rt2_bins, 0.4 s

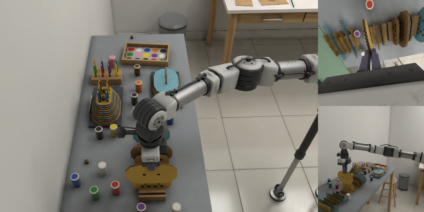R 889 254 203, -1 0 -100, -2 -100 0, 6. Base. Camera 889 808 1032, -3 -69 -72, -100 4 0

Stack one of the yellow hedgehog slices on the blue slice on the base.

0 118 80 152 103 106 157 239 128 128 128
